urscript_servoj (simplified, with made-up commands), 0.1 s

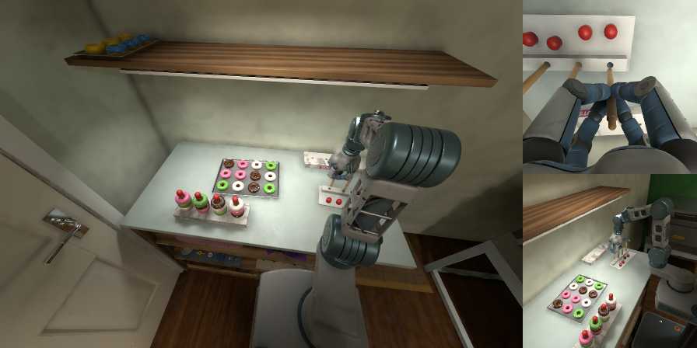R joints 10 0 2 120 -1 50 -49, 563 -84 131, 14 -2 -99, 77 64 10, 7, tips 0 -11 157, 13 0 157, 0 15 158, -13 0 157. Torso joints 587. Base. Camera 18 174 707, 66 9 -75, 14 -99 0
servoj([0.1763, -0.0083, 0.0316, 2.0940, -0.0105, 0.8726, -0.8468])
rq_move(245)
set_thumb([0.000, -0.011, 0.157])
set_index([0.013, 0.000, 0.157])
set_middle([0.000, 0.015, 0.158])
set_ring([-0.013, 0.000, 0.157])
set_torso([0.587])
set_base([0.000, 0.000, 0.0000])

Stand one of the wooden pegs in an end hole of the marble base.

servoj([0.1586, -0.0166, 0.0856, 1.9700, -0.0027, 0.9515, -0.8360])
rq_move(255)
set_thumb([0.000, 0.000, 0.152])
set_index([-0.001, 0.000, 0.149])
set_middle([0.000, -0.002, 0.149])
set_ring([0.001, 0.000, 0.149])
